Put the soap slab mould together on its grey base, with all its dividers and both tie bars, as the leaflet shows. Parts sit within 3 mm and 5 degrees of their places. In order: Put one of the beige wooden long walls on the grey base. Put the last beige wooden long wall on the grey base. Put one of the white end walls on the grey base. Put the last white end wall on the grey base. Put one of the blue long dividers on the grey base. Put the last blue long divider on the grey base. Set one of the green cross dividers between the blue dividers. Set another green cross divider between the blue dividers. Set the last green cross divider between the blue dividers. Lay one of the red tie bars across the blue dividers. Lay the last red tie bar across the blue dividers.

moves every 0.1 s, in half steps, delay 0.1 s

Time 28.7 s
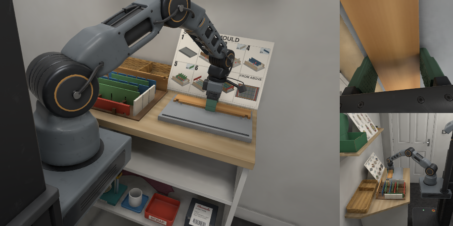C527 R552599463500600500469500405068e498510412

R492450477
R486462458
R477480439
R472492426499502502500
R469496416
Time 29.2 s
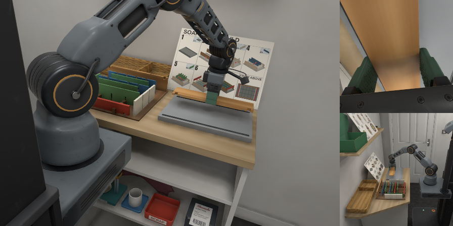C527 R548590454500600501469501405068e493499405

R469498413
R470500412500502500500
R470498412
R470498412
R469498413
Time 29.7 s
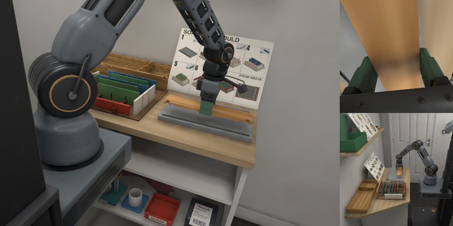C527 R540589431500600501468501405068e487487392

R468500415
R468500418497502500500
R474504424
R479516440
R485530459500500500500
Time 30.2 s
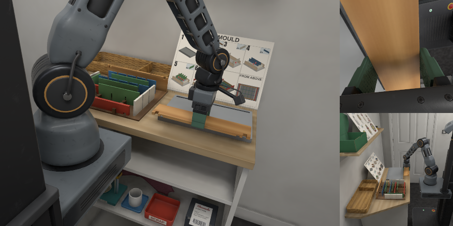C527 R532590409500600500467500406068e480480381

R494542478
R499548492
R500546497
R500538500
R500520500
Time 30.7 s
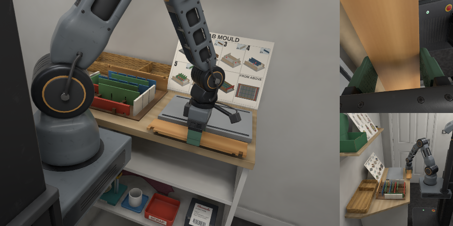C527 R530601403500600500467500406068e485482382

hold
hold
hold
R500502500
R500506500
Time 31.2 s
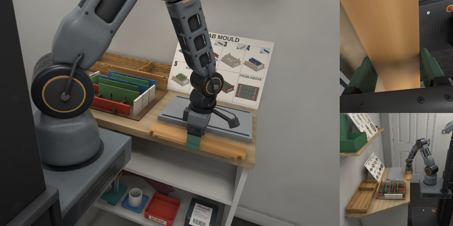C527 R530603403500600500467500406068e487484383

R500508500
R500508500
R500508500
R500506500
R500498500
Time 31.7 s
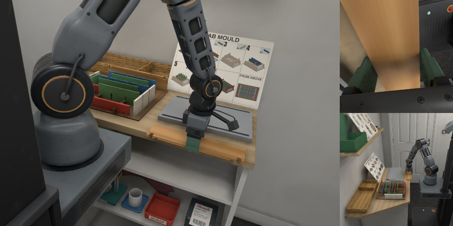C527 R530605403500600500467500406068e488485383

hold
hold
R500500500
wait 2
R500500500500500500514
R500500500500500500509
hold
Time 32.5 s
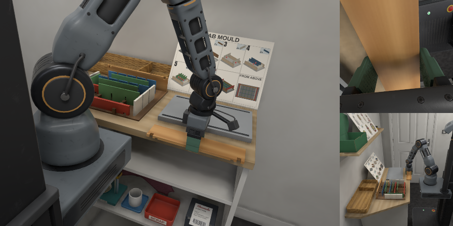C527 R530605403500600500467500406068e488485383

hold
hold
hold
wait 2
R500482500
R500460500
